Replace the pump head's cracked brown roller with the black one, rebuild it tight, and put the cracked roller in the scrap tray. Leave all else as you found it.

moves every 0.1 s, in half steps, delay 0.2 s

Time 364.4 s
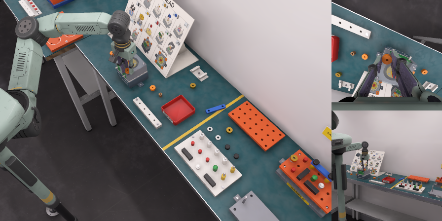C556 R453756476500600500421500561023e366715488

R498500500500538500500
hold
hold
R498500500500498500510
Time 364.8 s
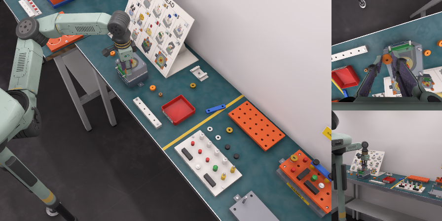C556 R453756476500600500467500594023e366715488

R498500500500498500509
hold
hold
R500500500498492500500
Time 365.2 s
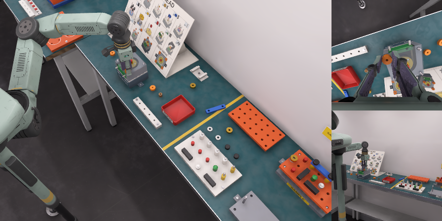C556 R453756476500600500467500595027e366715488

R500500500500454500500
R500500500500414500500
R500500500500396500500
R500500500500392500500e494460487
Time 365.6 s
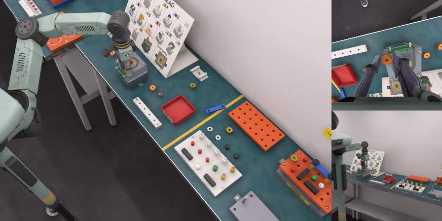C556 R453757476500600500454500589032e365714488

R500500500500392500500
R500498500500394500500e497480492
R500500500500394500500e500496498
R500500502500394500500e500506502
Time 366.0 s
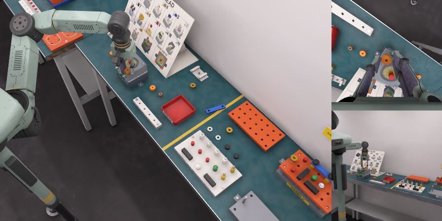C556 R453757476500600500404500527032e364706485

R500500500500394500500e500502500
R500500500500392500500e495492497
R500500500500392500500e500500500
R500500500500392500500e498500500
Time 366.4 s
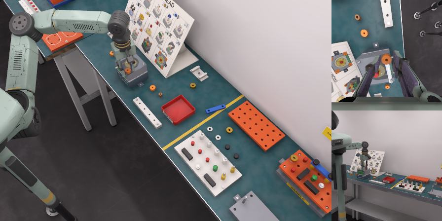C556 R453757476500600500414500449032e364706485

R500500500500394500500e500506502
R500498500500392500500
R500500500500394500500e498500500
R500500500500390500500e500500500
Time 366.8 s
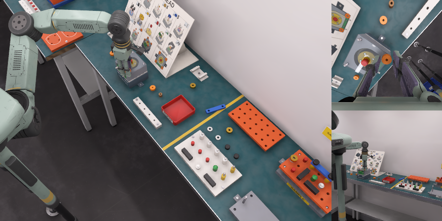C556 R453756476500600500479500402032e364706485

R500502500500394500500e503508504
R500500500500394500500e500500500
R500500500500394500500e502498500
R500500500500392502500e502498500
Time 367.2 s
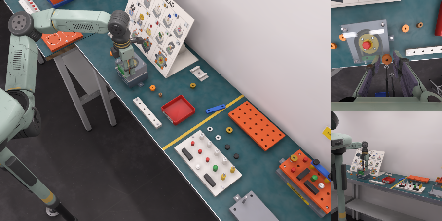C556 R453756476500600500558500418032e363706485

R500500500500394500500e502504502
R500500500500394500500e500502500
R500500500500394500500e497492496
R500500500500394500500e502500500
